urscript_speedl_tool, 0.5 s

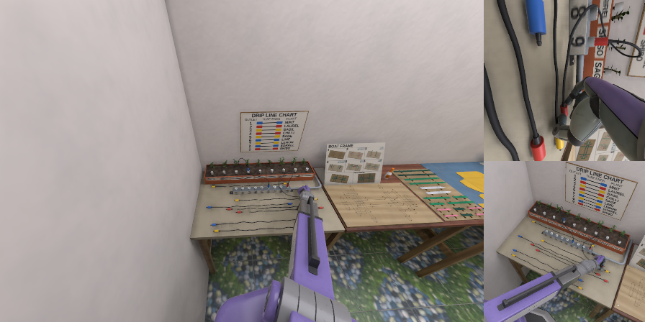R 447 891 686, 68 71 20, -34 6 94, 6, tips 17 29 104, 18 65 104, 7 37 87, -9 31 78, -18 32 70. Base. Camera 894, 0 64 76, 100 0 0

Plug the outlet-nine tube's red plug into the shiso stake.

speedl(in_tool([0.000, 0.000, 0.000, 0.00, -0.02, 0.01]), a=5)
rq_move(254)
set_thumb([0.000, 0.012, -0.001])
set_index([0.003, -0.010, -0.001])
set_middle([0.000, 0.000, 0.000])
set_ring([0.000, 0.000, 0.000])
set_little([0.000, 0.000, 0.000])
set_base([0.000, 0.000, 0.000])
